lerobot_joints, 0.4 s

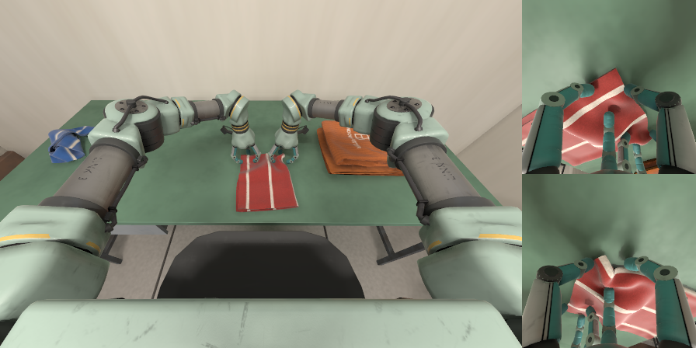R joints 88 15 -108 64 -103 81 23, 607 -85 823, 0 10 -99, -100 -1 0, 53, tips 0 -33 147, 29 17 146, -31 18 147. L joints 87 12 -106 61 -104 82 24, 607 55 823, 0 -10 -99, 100 0 0, 50, tips 0 33 147, 28 -17 147, -29 -16 146. Torso joints 335. Base. Head 0 52. Camera 103 0 1362, 61 0 -79, 0 -100 0
{"right_j1.pos": 88.3, "right_j2.pos": 15.4, "right_j3.pos": -107.7, "right_j4.pos": 63.9, "right_j5.pos": -102.6, "right_j6.pos": 81.0, "right_j7.pos": 22.9, "right_grip.pos": 37, "right_thumb_x.pos": 0.0, "right_thumb_y.pos": -33.3, "right_thumb_z.pos": 146.6, "right_index_x.pos": 29.2, "right_index_y.pos": 16.5, "right_index_z.pos": 146.3, "right_middle_x.pos": -31.2, "right_middle_y.pos": 18.1, "right_middle_z.pos": 146.6, "left_j1.pos": 87.3, "left_j2.pos": 11.8, "left_j3.pos": -105.8, "left_j4.pos": 61.4, "left_j5.pos": -104.3, "left_j6.pos": 82.4, "left_j7.pos": 24.3, "left_grip.pos": 35, "left_thumb_x.pos": 0.0, "left_thumb_y.pos": 33.4, "left_thumb_z.pos": 146.8, "left_index_x.pos": 28.3, "left_index_y.pos": -16.6, "left_index_z.pos": 146.5, "left_middle_x.pos": -28.6, "left_middle_y.pos": -16.4, "left_middle_z.pos": 146.4, "t1.pos": 335.0, "forward.pos": 0.0, "left.pos": 0.0, "turn_left.pos": 0.0, "pan.pos": 0.0, "tilt.pos": 52.1}

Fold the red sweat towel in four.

{"right_j1.pos": 88.3, "right_j2.pos": 15.0, "right_j3.pos": -107.9, "right_j4.pos": 63.0, "right_j5.pos": -102.6, "right_j6.pos": 81.4, "right_j7.pos": 22.3, "right_grip.pos": 7, "right_thumb_x.pos": 0.0, "right_thumb_y.pos": -14.8, "right_thumb_z.pos": 140.5, "right_index_x.pos": 7.0, "right_index_y.pos": 3.9, "right_index_z.pos": 137.2, "right_middle_x.pos": -7.5, "right_middle_y.pos": 3.9, "right_middle_z.pos": 137.4, "left_j1.pos": 87.3, "left_j2.pos": 11.5, "left_j3.pos": -106.1, "left_j4.pos": 60.5, "left_j5.pos": -104.3, "left_j6.pos": 82.8, "left_j7.pos": 23.6, "left_grip.pos": 34, "left_thumb_x.pos": 0.0, "left_thumb_y.pos": 32.1, "left_thumb_z.pos": 146.9, "left_index_x.pos": 28.0, "left_index_y.pos": -15.9, "left_index_z.pos": 146.3, "left_middle_x.pos": -26.9, "left_middle_y.pos": -16.0, "left_middle_z.pos": 146.5, "t1.pos": 335.0, "forward.pos": 0.0, "left.pos": -0.2, "turn_left.pos": 0.0, "pan.pos": -0.2, "tilt.pos": 52.0}
